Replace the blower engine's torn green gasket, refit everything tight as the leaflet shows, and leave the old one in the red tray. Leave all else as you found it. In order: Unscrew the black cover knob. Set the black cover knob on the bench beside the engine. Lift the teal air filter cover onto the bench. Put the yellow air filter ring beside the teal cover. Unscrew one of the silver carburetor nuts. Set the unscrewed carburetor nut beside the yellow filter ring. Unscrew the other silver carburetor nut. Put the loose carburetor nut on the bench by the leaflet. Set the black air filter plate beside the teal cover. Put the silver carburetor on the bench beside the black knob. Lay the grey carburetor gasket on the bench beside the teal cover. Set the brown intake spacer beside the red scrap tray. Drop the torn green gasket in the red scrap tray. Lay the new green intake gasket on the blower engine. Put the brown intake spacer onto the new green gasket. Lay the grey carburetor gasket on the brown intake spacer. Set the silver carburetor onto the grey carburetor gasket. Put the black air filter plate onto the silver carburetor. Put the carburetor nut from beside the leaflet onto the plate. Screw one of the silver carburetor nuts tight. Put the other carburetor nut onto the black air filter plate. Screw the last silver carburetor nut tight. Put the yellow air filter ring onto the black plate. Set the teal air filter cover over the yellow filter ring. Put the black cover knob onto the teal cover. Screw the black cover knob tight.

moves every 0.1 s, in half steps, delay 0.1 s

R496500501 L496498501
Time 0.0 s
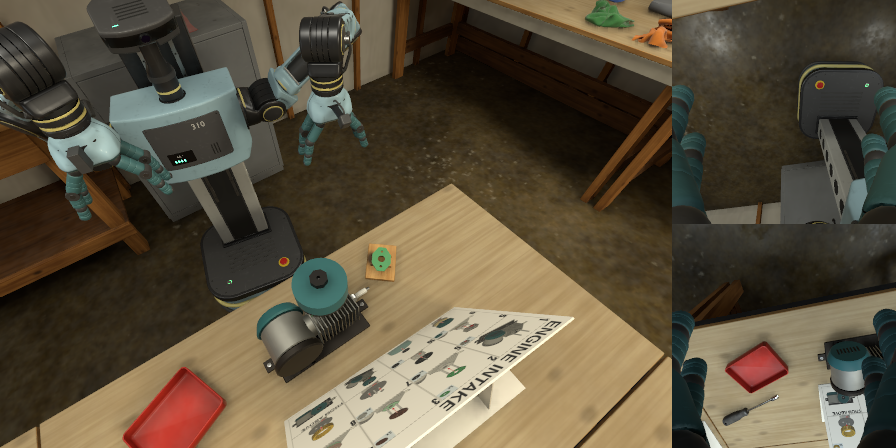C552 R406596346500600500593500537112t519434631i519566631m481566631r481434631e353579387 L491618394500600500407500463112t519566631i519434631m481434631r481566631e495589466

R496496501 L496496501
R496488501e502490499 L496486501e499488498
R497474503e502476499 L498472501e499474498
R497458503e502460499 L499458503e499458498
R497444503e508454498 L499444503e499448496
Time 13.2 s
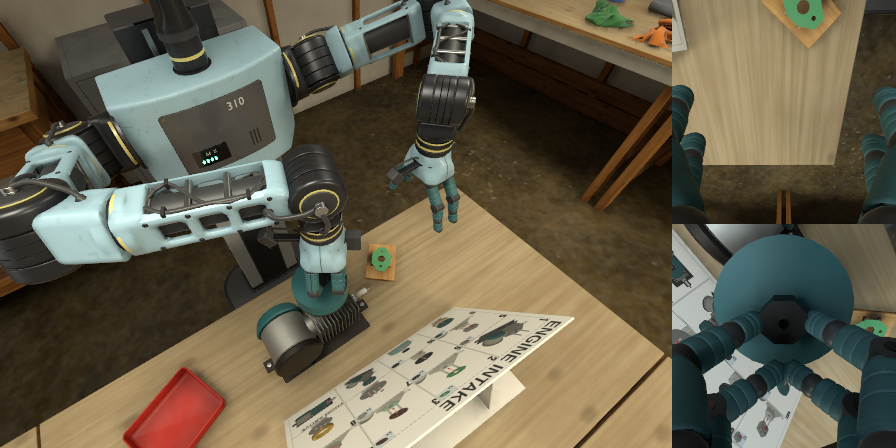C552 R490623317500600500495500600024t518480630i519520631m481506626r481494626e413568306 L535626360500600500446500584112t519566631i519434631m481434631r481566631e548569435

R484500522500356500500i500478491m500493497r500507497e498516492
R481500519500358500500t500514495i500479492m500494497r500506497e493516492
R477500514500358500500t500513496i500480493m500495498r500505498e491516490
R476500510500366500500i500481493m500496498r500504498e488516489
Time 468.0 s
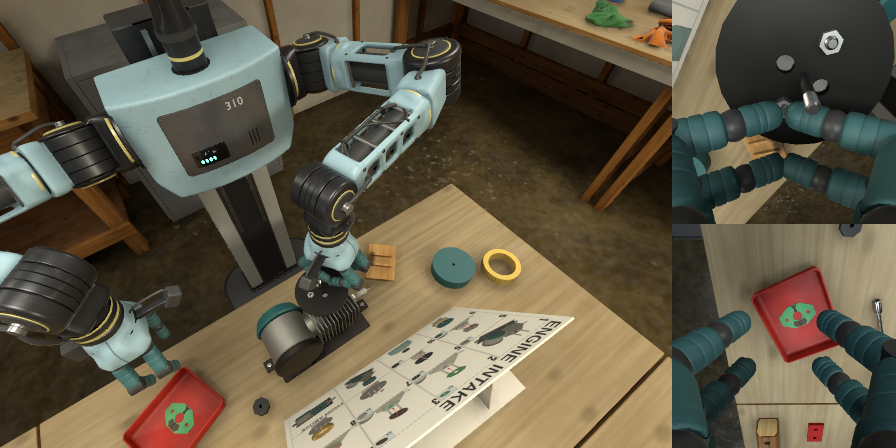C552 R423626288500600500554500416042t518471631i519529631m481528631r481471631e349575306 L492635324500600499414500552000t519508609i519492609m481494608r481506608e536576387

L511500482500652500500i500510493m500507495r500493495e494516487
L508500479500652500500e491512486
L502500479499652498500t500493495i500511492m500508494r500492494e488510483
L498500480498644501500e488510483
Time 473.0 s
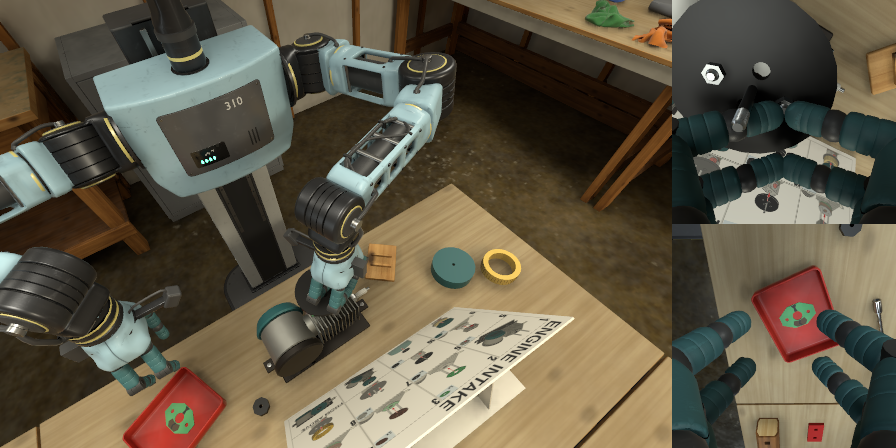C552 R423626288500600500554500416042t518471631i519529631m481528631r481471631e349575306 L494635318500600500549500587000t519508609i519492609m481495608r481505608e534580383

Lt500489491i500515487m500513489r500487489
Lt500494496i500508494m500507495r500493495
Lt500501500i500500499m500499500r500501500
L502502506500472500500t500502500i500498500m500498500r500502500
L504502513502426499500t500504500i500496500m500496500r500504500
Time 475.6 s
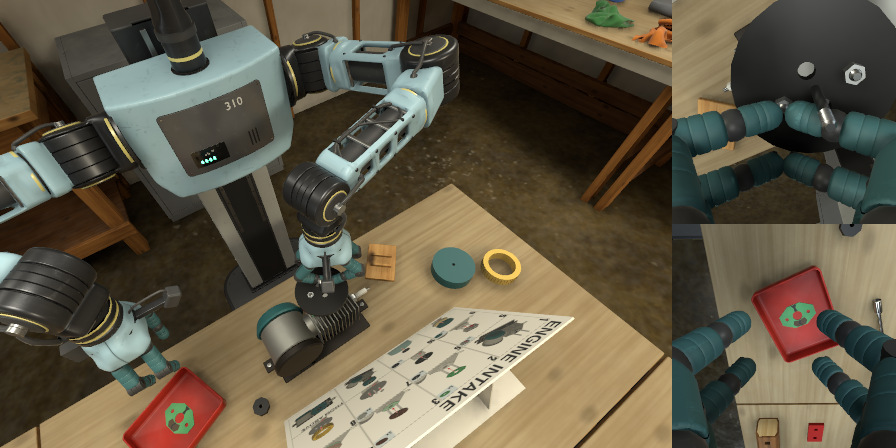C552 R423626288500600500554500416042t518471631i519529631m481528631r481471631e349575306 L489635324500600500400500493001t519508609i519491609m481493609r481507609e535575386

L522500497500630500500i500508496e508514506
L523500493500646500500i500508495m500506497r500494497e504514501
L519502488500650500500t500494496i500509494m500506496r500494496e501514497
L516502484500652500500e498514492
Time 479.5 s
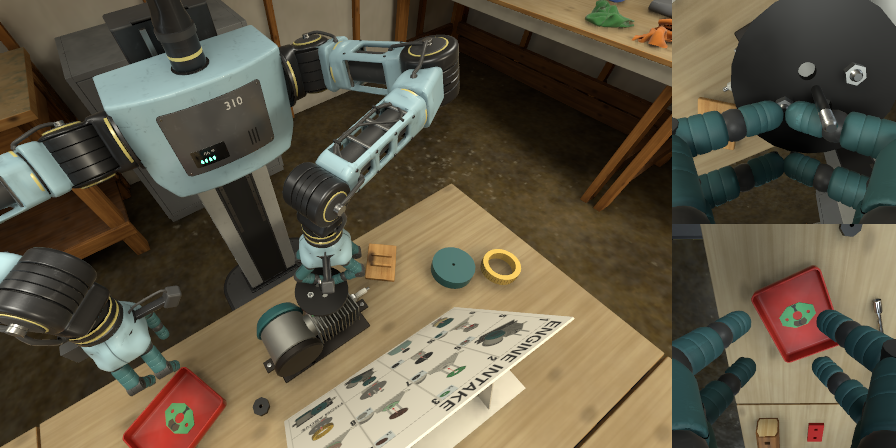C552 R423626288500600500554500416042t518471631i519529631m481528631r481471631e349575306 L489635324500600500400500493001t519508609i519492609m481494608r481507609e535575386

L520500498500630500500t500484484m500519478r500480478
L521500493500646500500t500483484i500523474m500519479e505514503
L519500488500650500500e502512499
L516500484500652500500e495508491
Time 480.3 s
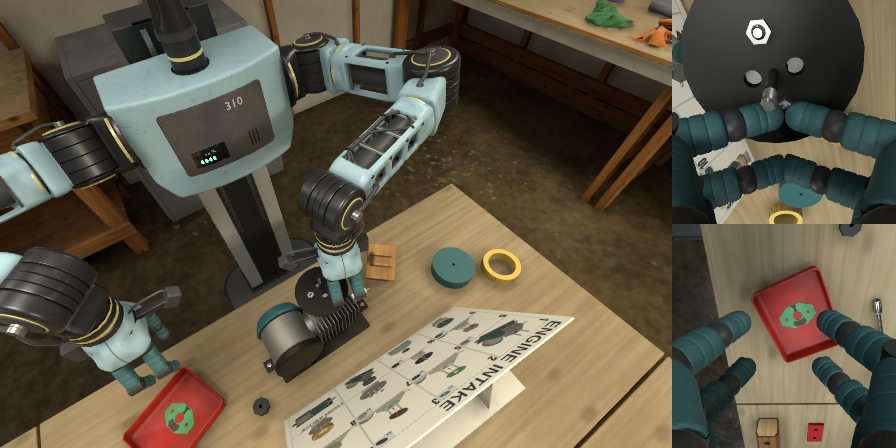C552 R423626288500600500554500416042t518471631i519529631m481528631r481471631e349575306 L494635321500600500483500599000t519508609i519492609m481496606r481505607e536579385

L498500486498604501500
L498500494498558501500
hold
Lt500484485i500522476m500518481r500482481
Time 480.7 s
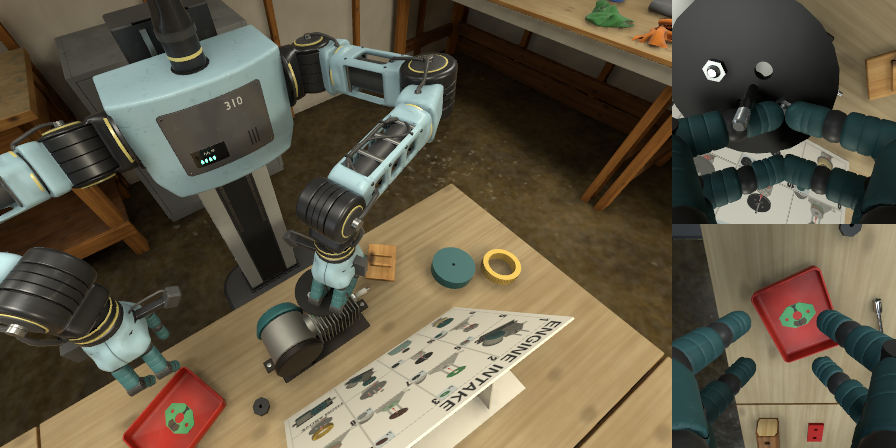C552 R423626288500600500554500416042t518471631i519529631m481528631r481471631e349575306 L494635318500600500546500589000t519508609i519492609m481496606r481505607e534580383

Lt500486488i500519481m500515486r500484485
Lt500488490i500517484m500513489r500487488
Lt500494496i500510493m500507495r500493495
Lt500501500i500501500m500500499r500500499
L502500506500474500500t500502500i500498500m500498499r500502499
L504500513500428500500t500503500i500497500m500498499r500502499
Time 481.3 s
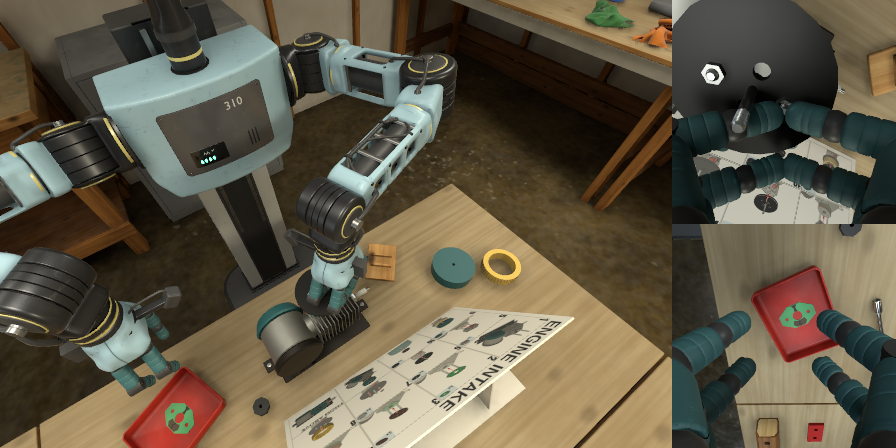C552 R423626288500600500554500416042t518471631i519529631m481528631r481471631e349575306 L494635318500600500548500588001t519509609i519492609m481494607r481506608e534580383

L505500522500386500500t500503500e508492512
L502500527500360500500e509488514
L498498526500350500500m500498501r500502501e509488514
L491498526500348500500m500497501e506486511
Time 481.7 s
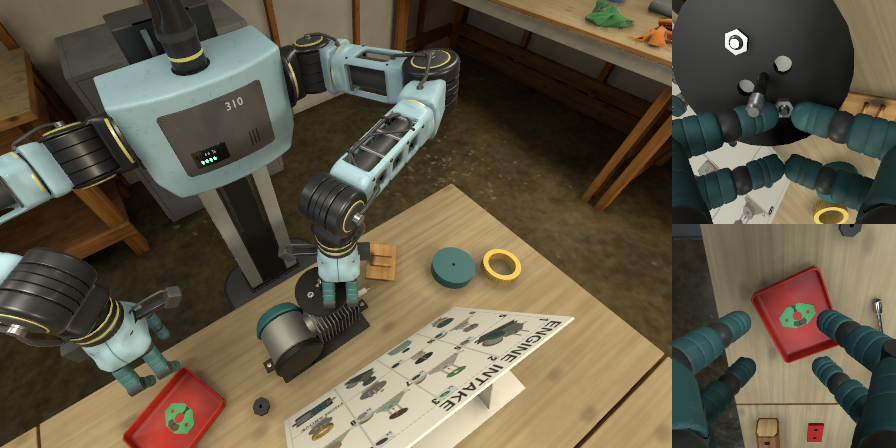C552 R423626288500600500554500416042t518471631i519529631m481528631r481471631e349575306 L494636320500600500489500599006t519512609i519489609m481493607r481508607e535579385

L488498523500348500500r500502501
L483500520500348500500m500498501r500502501
L480500517500346500500m500498501r500502501
L478500511500346500500m500499501e492486494
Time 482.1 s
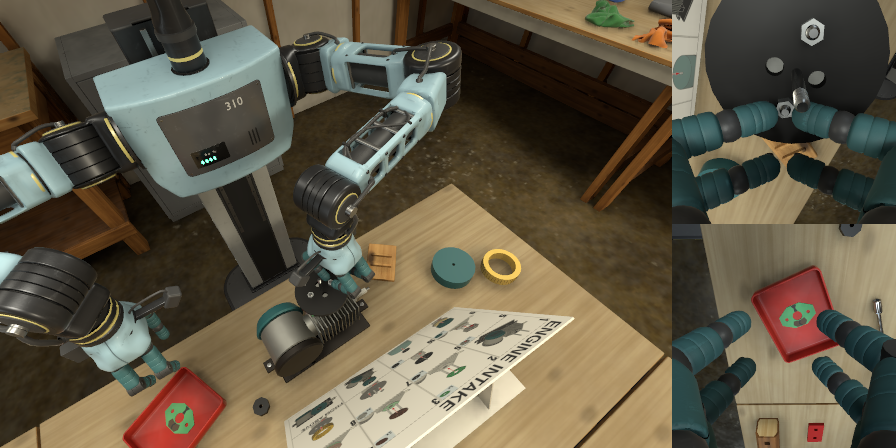C552 R423626288500600500554500416042t518471631i519529631m481528631r481471631e349575306 L492635324500600500417500556007t519512609i519489609m481490608r481510608e536577386

L482498508500372500500m500499501r500501501e492484494
L487498504500420500500
hold
hold
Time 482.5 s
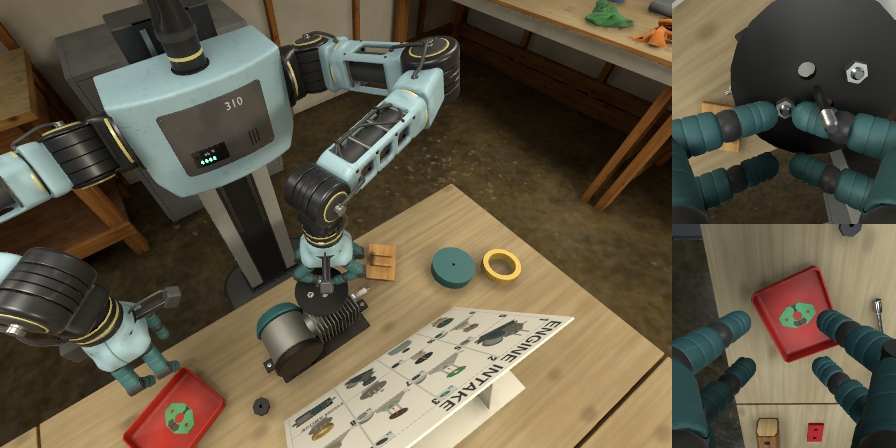C552 R423626288500600500554500416042t518471631i519529631m481528631r481471631e349575306 L489635325500600500400500494007t519512609i519489609m481489608r481511609e535575386

hold
hold
Lt500495500i500505500m500504500r500495500
hold
Lt500495500i500505500m500505500r500495500
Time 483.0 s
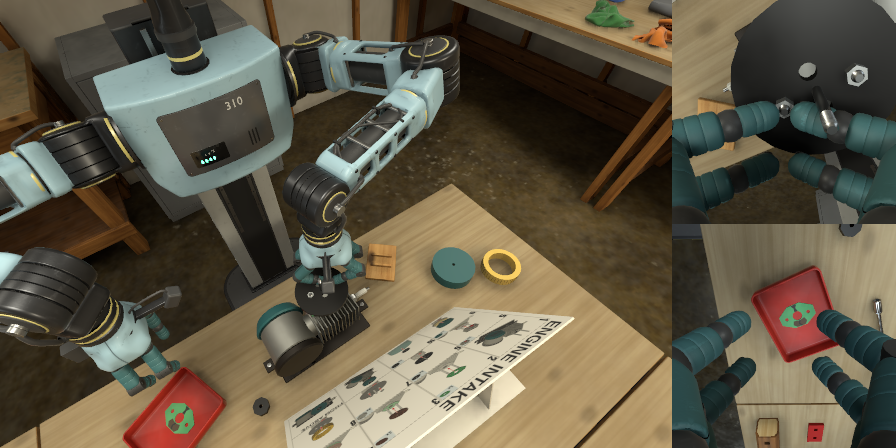C552 R423626288500600500554500416042t518471631i519529631m481528631r481471631e349575306 L489635325500600500400500492003t519510609i519491609m481490609r481509609e535575386

L503500503501510502500t500501500i500499500m500505500r500496500
L509502501501548502500t500494495i500510492m500508494r500491493
L517502501500594500500t500488489i500518482m500516484r500484483
L520500498500630500500t500483484i500524474m500521475r500478474e505514503
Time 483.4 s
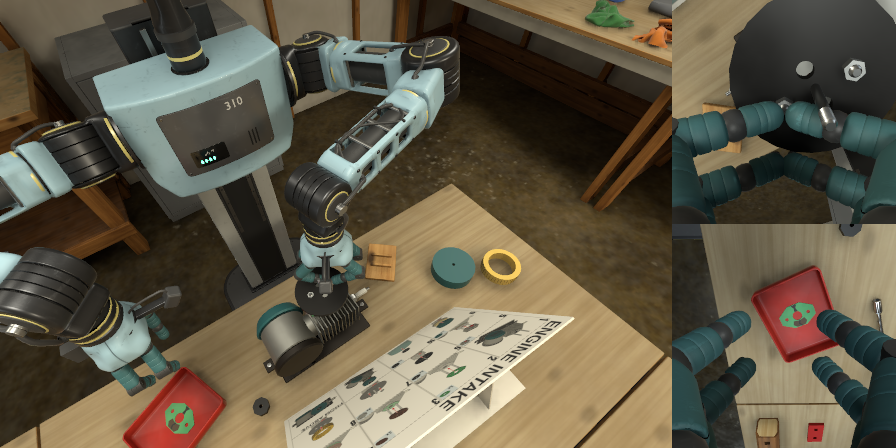C552 R423626288500600500554500416042t518471631i519529631m481528631r481471631e349575306 L490635325500600500400500505000t519508609i519492609m481494608r481505609e535575386

L523500493500646500500m500520477r500479476e505514503
L519500488500652500500r500480478e502512499
L516500484500652500500m500519479e498514492
L511500482500652500500t500483483e494514489
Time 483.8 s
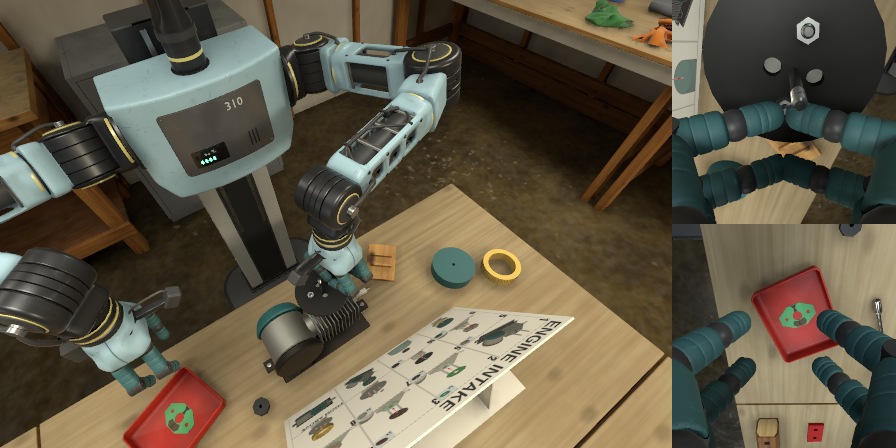C552 R423626288500600500554500416042t518471631i519529631m481528631r481471631e349575306 L493635323500600500435500576000t519508609i519492609m481495607r481504607e536578386

L508500479500652500500e491512486
L502500479498652501500e488510483
L498500480498646501500
L498500486498606501500
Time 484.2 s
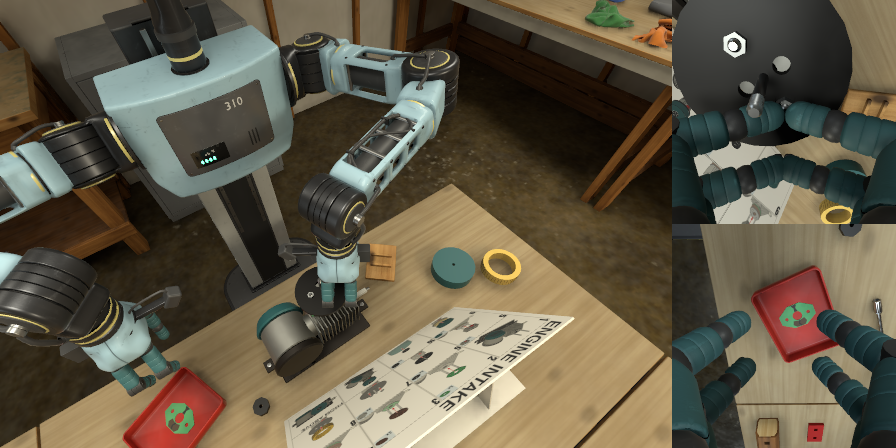C552 R423626288500600500554500416042t518471631i519529631m481528631r481471631e349575306 L494635319500600500514500599000t519508609i519492609m481495607r481504607e535579384

Lt500485486i500521478m500517483r500483482
Lt500485487i500520480m500516484r500484484
Lt500484485i500522476m500518481r500482481
L501500502500502500500t500483483i500523473m500520478r500480478
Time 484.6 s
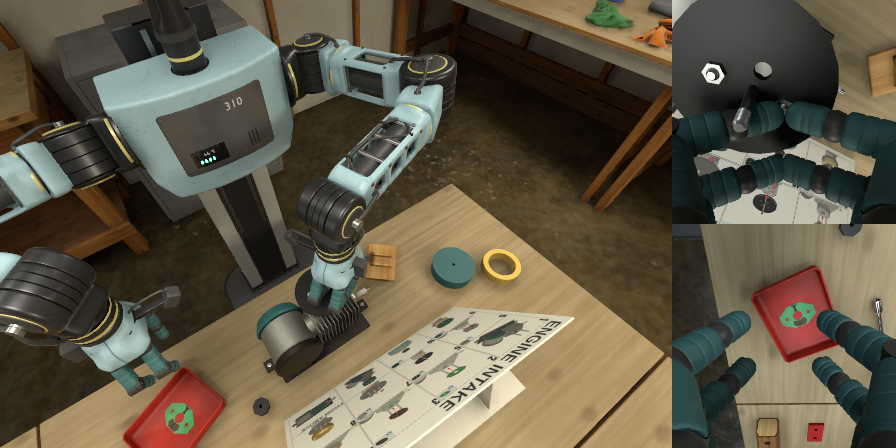C552 R423626288500600500554500416042t518471631i519529631m481528631r481471631e349575306 L494635318499600500548500588000t519508609i519492609m481495607r481504607e534581383

hold
hold
Lt500490492i500514488m500511490r500489490
L501500504500492500500t500500501i500500501m500499500r500501500
L503500510500456500500t500502500i500498500m500498500r500502500
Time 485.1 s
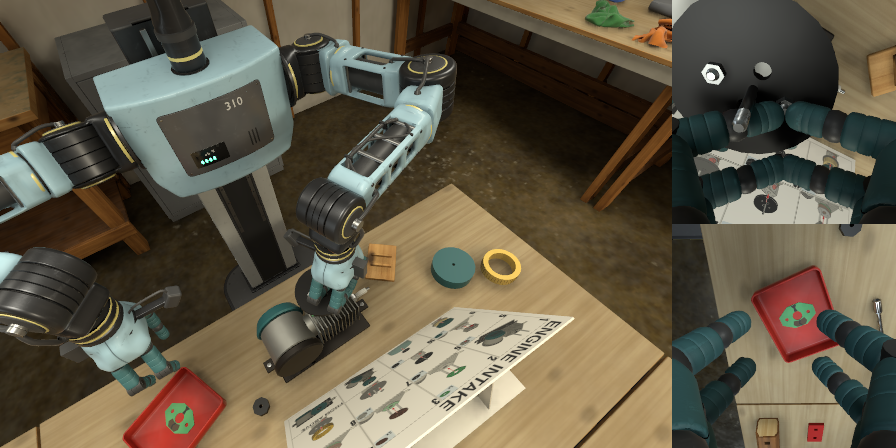C552 R423626288500600500554500416042t518471631i519529631m481528631r481471631e349575306 L493635318499600500548500588000t519508609i519492609m481495607r481504607e534581383

L505500517500412500500t500504500i500496500m500497500r500503500
L505500522500380500500e508488512
L502500525500364500500t500501500
L496498527500360500500i500499500m500498500r500503500
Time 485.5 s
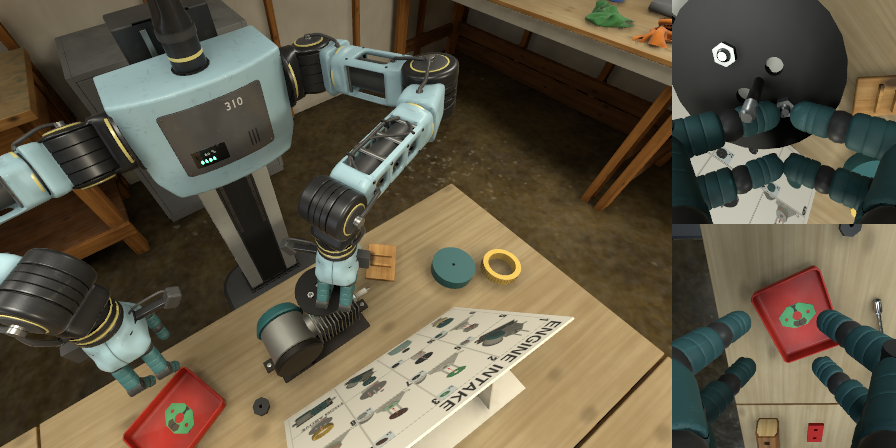C552 R423626288500600500554500416042t518471631i519529631m481528631r481471631e349575306 L494636319499600500512500599006t519512609i519489609m481492607r481508608e535580384

L491498526500358500500m500498501r500503501
L488498523502358499500m500497502e502488506
L486500517502366499500r500502501e499486503
L489500512500404500500
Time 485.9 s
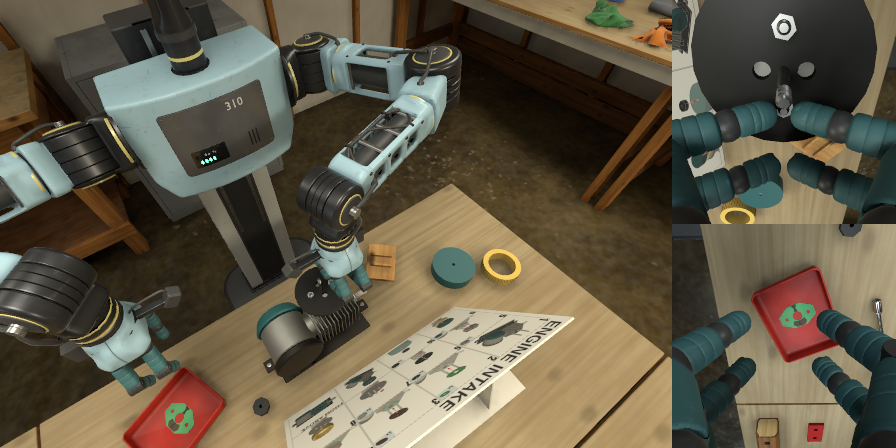C552 R423626288500600500554500416042t518471631i519529631m481528631r481471631e349575306 L493635323500600500438500578007t519511609i519488609m481490608r481510608e536578386

L494500508500446500500r500501501
L497498505
hold
hold
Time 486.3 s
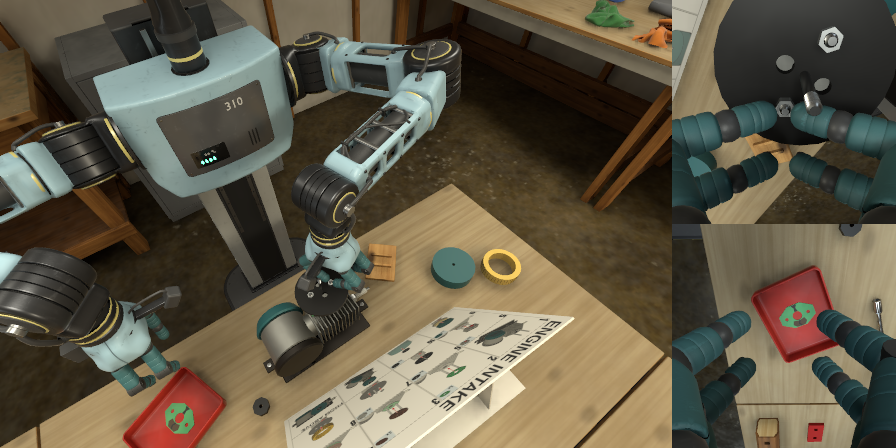C552 R423626288500600500554500416042t518471631i519529631m481528631r481471631e349575306 L492635324500600500411500546007t519511609i519488609m481489609r481511609e536577387

hold
L504500499500532500500
L507500496500562500500
L510500493500588500500
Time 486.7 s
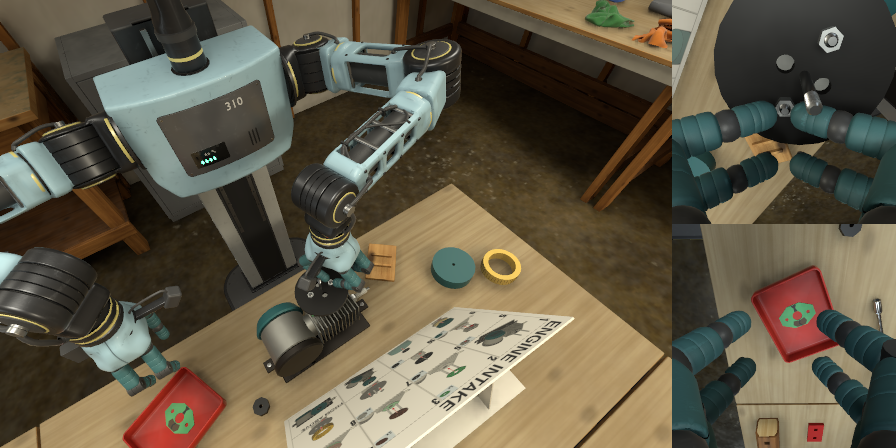C552 R423626288500600500554500416042t518471631i519529631m481528631r481471631e349575306 L492635324500600500412500548007t519511609i519488609m481489609r481512609e536577387

L510498493498590501500
L507498496500566500500
L504498499500536500500
L503500501500514500500
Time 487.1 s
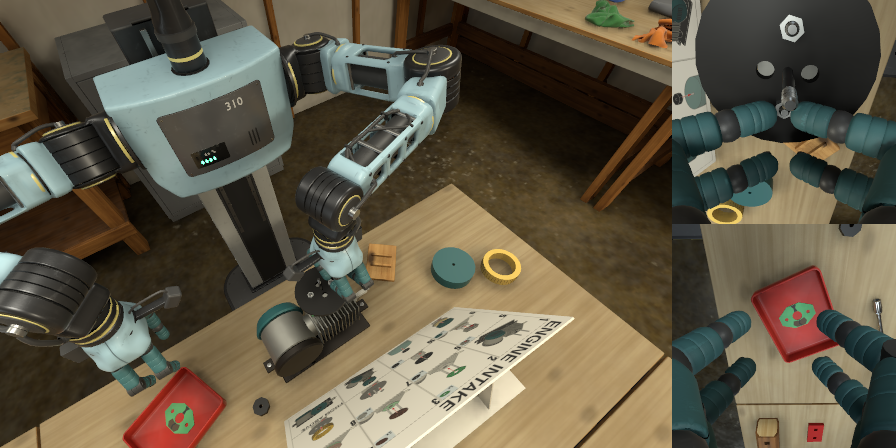C552 R423626288500600500554500416042t518471631i519529631m481528631r481471631e349575306 L493635322500600500443500582007t519511609i519488609m481489609r481512609e536579386

L501500502
hold
hold
Lt500495500i500505500m500505500r500495500
hold
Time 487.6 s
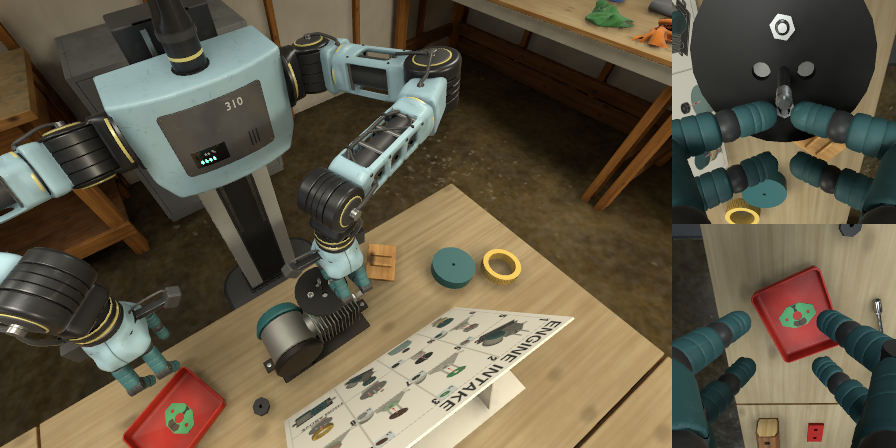C552 R423626288500600500554500416042t518471631i519529631m481528631r481471631e349575306 L494635322500600500449500586007t519511609i519488609m481489609r481512609e536579386

L501498502500502500500t500495500i500505500m500505500r500495500
L501500502t500500499i500501500m500501500r500499500
L501502502500502500500t500497497i500505496m500504497r500496497
L501502502500504500500t500495497i500507495m500505496r500495496
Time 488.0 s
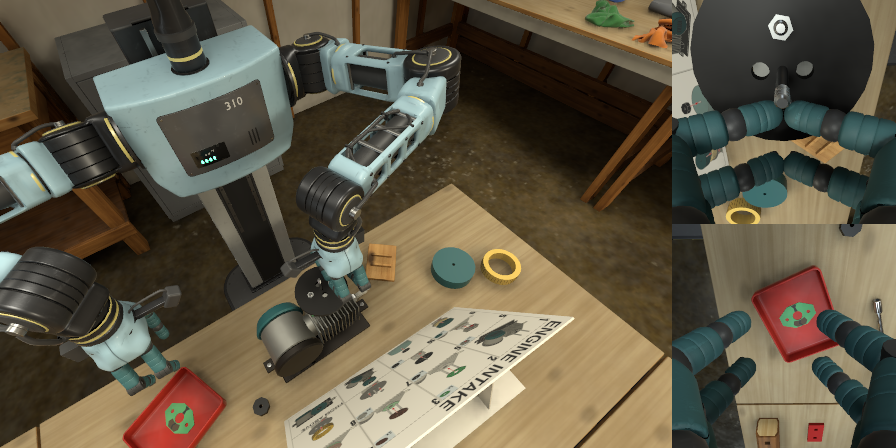C552 R423626288500600500554500416042t518471631i519529631m481528631r481471631e349575306 L493635322500600500449500586000t519508610i519491610m481493609r481507609e536579386

L502500499500522500500t500495497m500506496r500494496e497496497
L503500497500540500500t500494497i500508495r500494496
L505500494500556500500t500494496m500506496
L504502492500562500500i500509493r500494495
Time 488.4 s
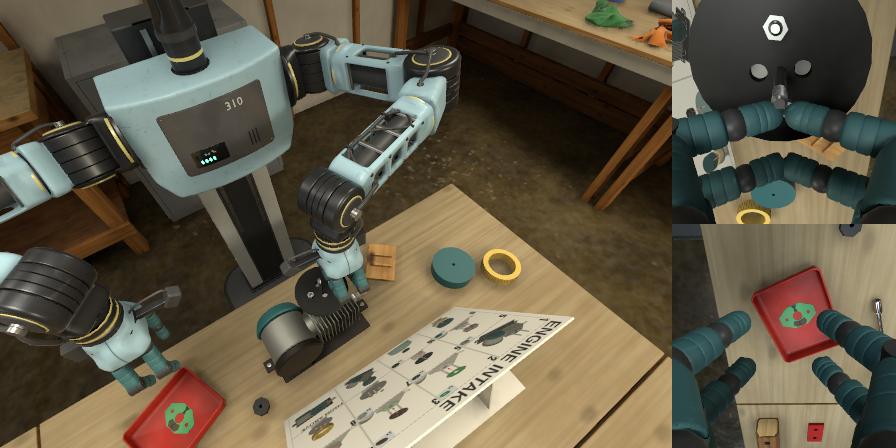C552 R423626288500600500554500416042t518471631i519529631m481528631r481471631e349575306 L494635322500600500458500591001t519508610i519491610m481494608r481506608e536579386

L504502492500564500500t500493495i500510493m500507495r500493495
L502502493498560501500
L503502495500544500500t500492494i500511491m500508494r500492494
hold
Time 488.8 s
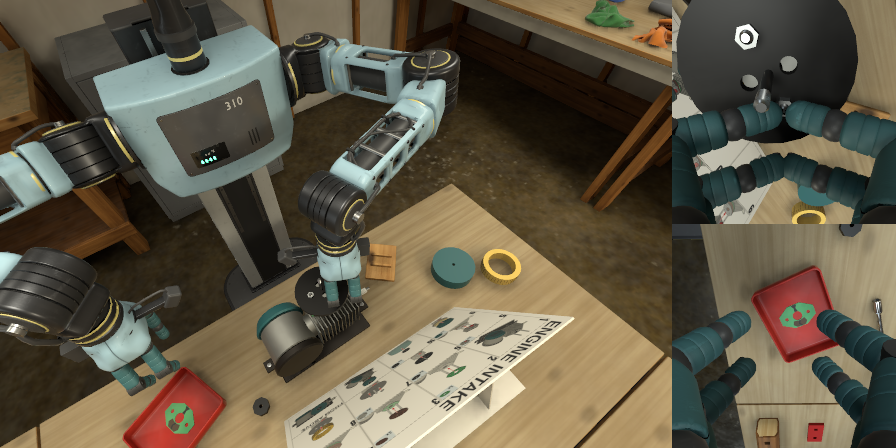C552 R423626288500600500554500416042t518471631i519529631m481528631r481471631e349575306 L494635320499600500491500600001t519509610i519491610m481495608r481506608e536580385

L502502499499510498500t500491493i500513490m500509493r500491493
hold
L501502502i500514489m500510492r500490492
hold
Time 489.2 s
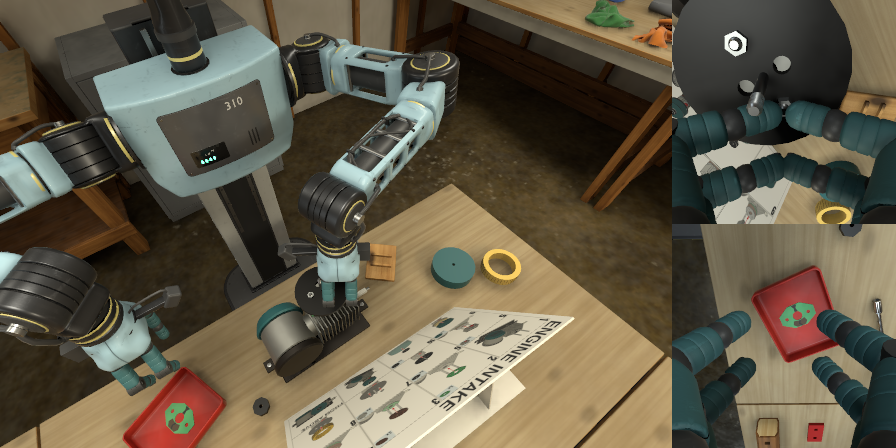C552 R423626288500600500554500416042t518471631i519529631m481528631r481471631e349575306 L494635320500600500502500600001t519509610i519491610m481495608r481505608e535580385

Lt500495496i500508495m500505496r500495496
Lt500500501i500499500m500499500r500501500
L501502502500498500500t500502500i500498500m500498500r500502500
Lt500504500i500496500m500496500r500503500
L501502504500496500500
L501500504i500498500
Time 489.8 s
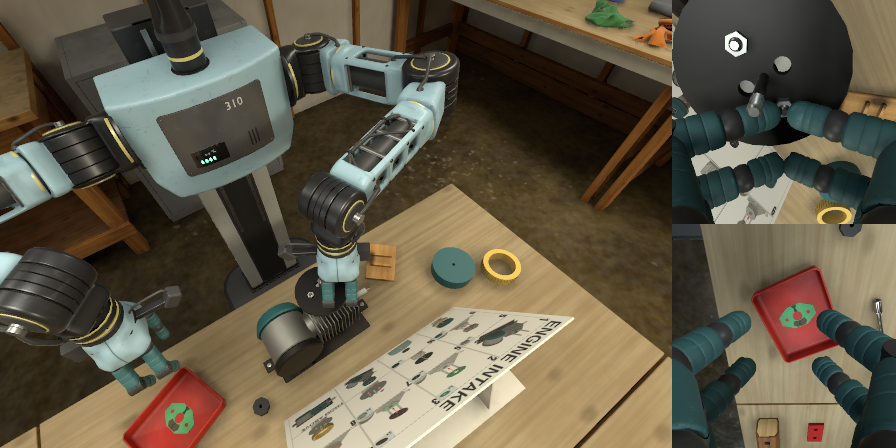C552 R423626288500600500554500416042t518471631i519529631m481528631r481471631e349575306 L494635320500600500501500600004t519510609i519490610m481493608r481508608e535580385

Lr500501500
Lm500498501r500502501
Lt500499500
Li500501500r500502501
L501498502500496500500t500499499i500501499
L500498506500470500500r500501500e501494502
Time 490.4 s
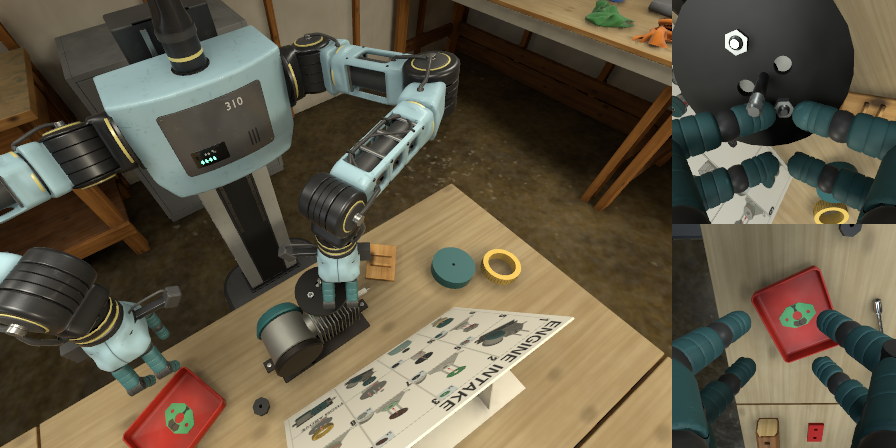C552 R423626288500600500554500416042t518471631i519529631m481528631r481471631e349575306 L494635320500600500500500600008t519512610i519488610m481489609r481511609e535580385

L498498513500438500500
L497500518500414500500
L495500518500410500500e501490504
L498500513500434500500
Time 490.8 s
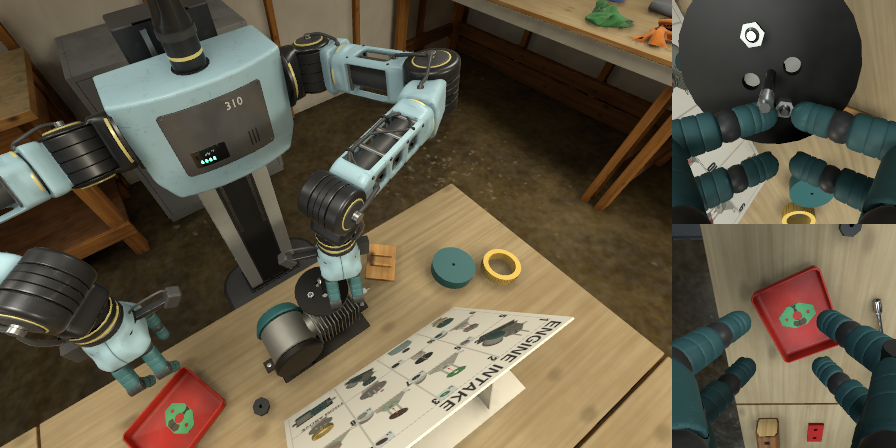C552 R423626288500600500554500416042t518471631i519529631m481528631r481471631e349575306 L494635321500600500474500596007t519511609i519489609m481489609r481511609e536579385

L498498507500462500500
L499498504
hold
hold
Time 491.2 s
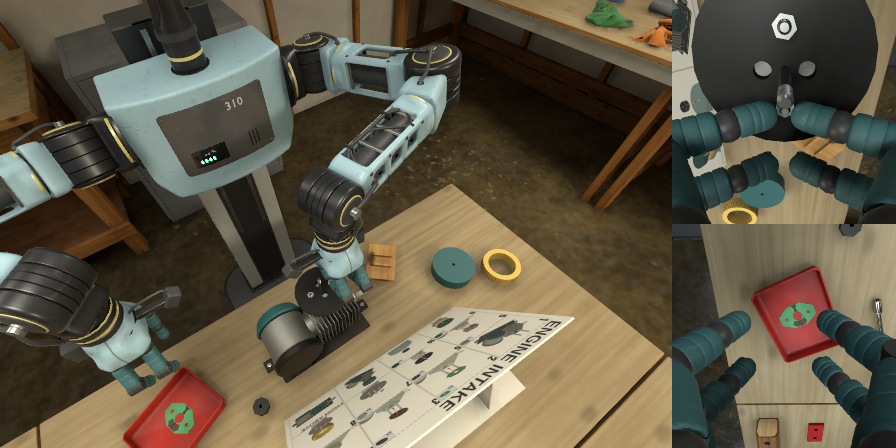C552 R423626288500600500554500416042t518471631i519529631m481528631r481471631e349575306 L494635322500600500447500585007t519511609i519489609m481489609r481511609e536578386

hold
L501500502500502500500t500495500i500505500m500505500r500495500
hold
Lt500495500i500505500m500505500r500495500
L501500502500502500500t500499500i500501500m500501500r500499500
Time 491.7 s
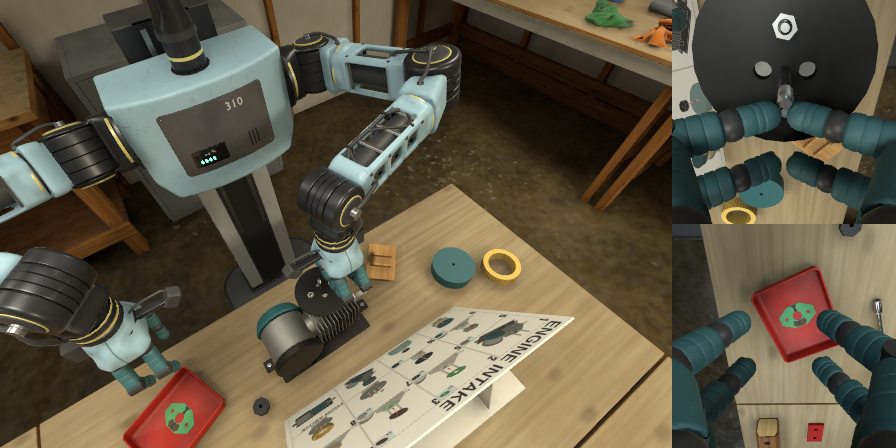C552 R423626288500600500554500416042t518471631i519529631m481528631r481471631e349575306 L493635322500600500447500585001t519508609i519491609m481492609r481508609e536578386

Lt500497497i500505496m500504496r500496496
L501502502500506500500t500496497i500507495m500505496r500494496
L502500499500522500500t500495497m500506496r500494496
L503500497500540500500i500507495
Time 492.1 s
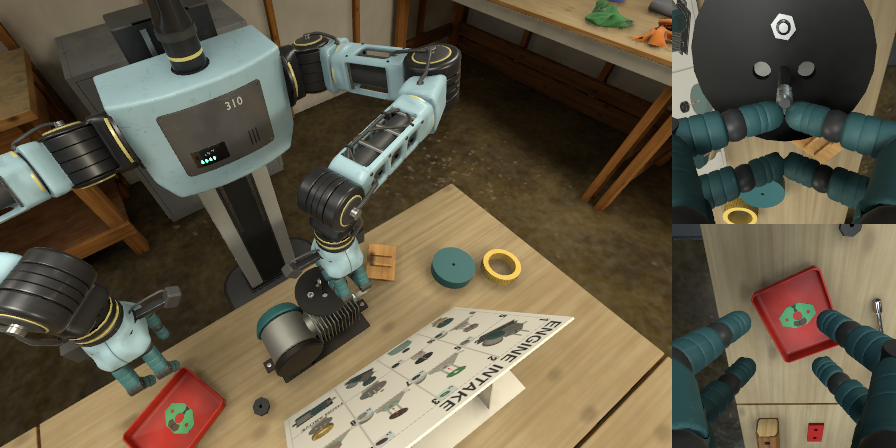C552 R423626288500600500554500416042t518471631i519529631m481528631r481471631e349575306 L493635322500600500448500585000t519508609i519492609m481494608r481506608e536578386

L505500494500554500500t500494496i500508494m500506496r500494496
L504500492500562500500i500509494
L504500492500564500500t500493495i500510493m500507495r500493495
L502502493499562498500
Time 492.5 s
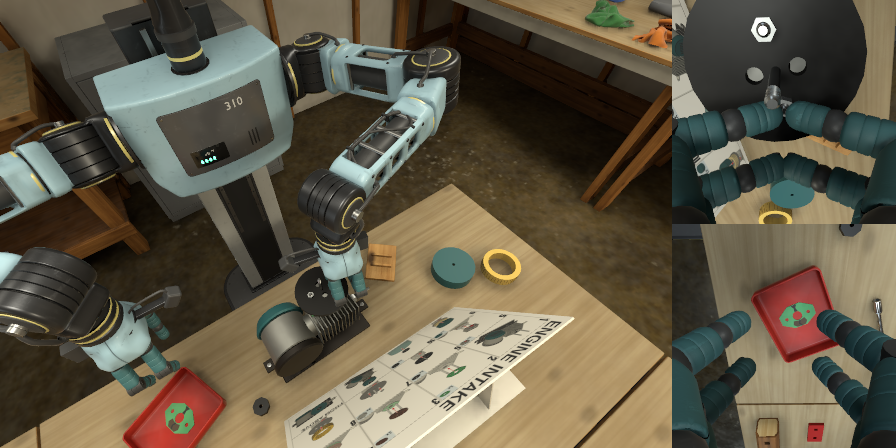C552 R423626288500600500554500416042t518471631i519529631m481528631r481471631e349575306 L494635321500600500471500596001t519509610i519491610m481494608r481506608e536579385

L501502496499544498500t500492494i500511491m500508494r500492494
hold
Li500513490m500509493r500491493
L501502502
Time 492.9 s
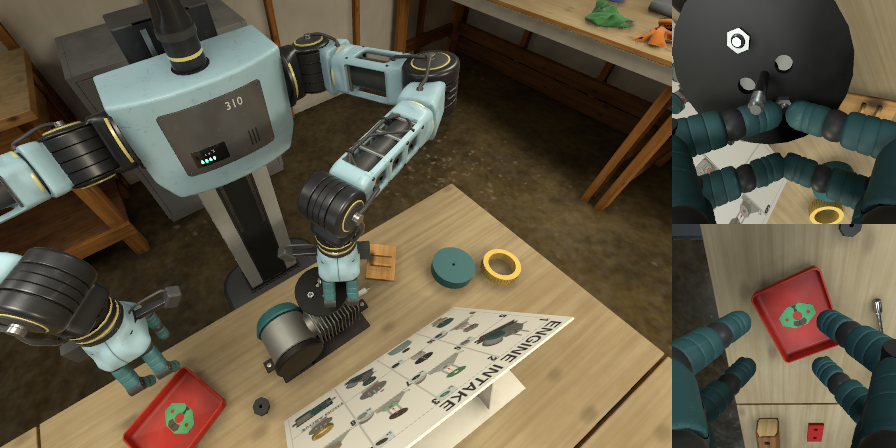C552 R423626288500600500554500416042t518471631i519529631m481528631r481471631e349575306 L494635320500600500498500600001t519509610i519491610m481495608r481505608e535580385

Lt500491493i500514489m500510492r500490492
L501502502500500500500
Lt500490492i500515488m500511491r500489491
hold
Lt500495496i500508494m500506495r500494495
Lt500501500i500499500m500499500r500501500
L501502502500498500500t500502500i500498500m500498500r500502500
L501500502500496500500t500504500i500496500m500497500r500503500
L501500504
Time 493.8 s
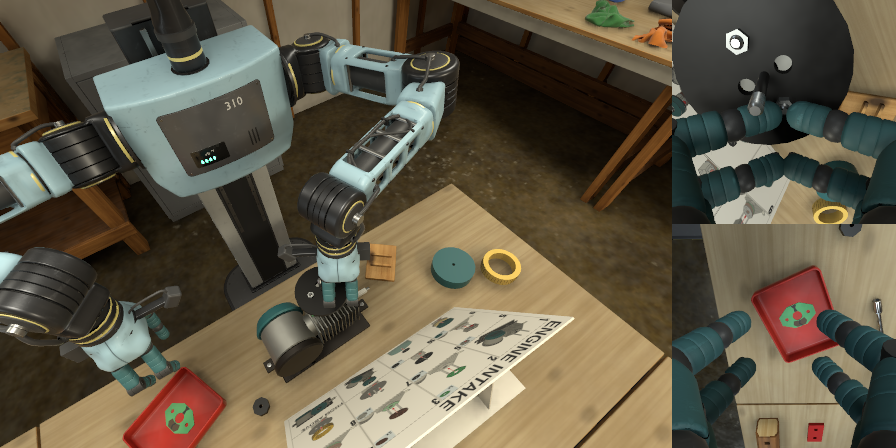C552 R423626288500600500554500416042t518471631i519529631m481528631r481471631e349575306 L494635320500600500500500600002t519509609i519491609m481493608r481507608e535580384

Li500498500
Lt500499500m500497500r500503500
Lt500499500m500497501
Li500501500r500502501
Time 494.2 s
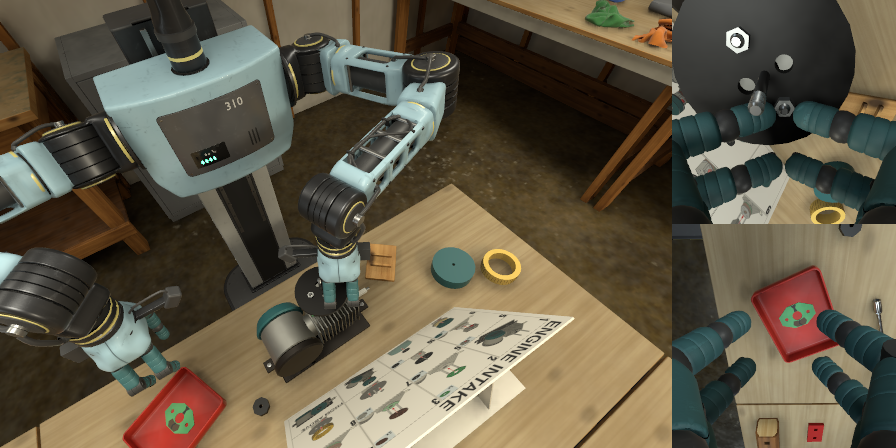C552 R423626288500600500554500416042t518471631i519529631m481528631r481471631e349575306 L494635320500600500498500600008t519512609i519488610m481491608r481509608e535580385

hold
Li500500499r500501501
Lm500499500
L499498503r500501500
L499488503e498488501
L499474503498500501500
L501452502
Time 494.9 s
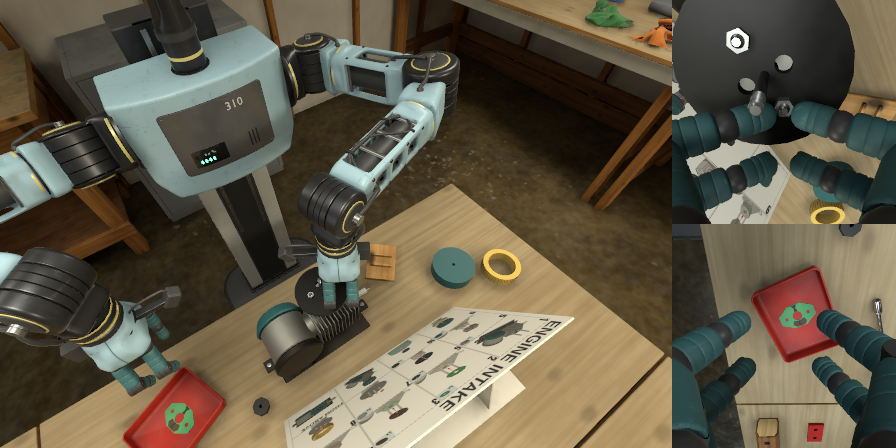C552 R423626288500600500554500416042t518471631i519529631m481528631r481471631e349575306 L494635320500600500498500600007t519512609i519488609m481488609r481512609e535580385

L501436504
L501436504
L501448504
L499468503
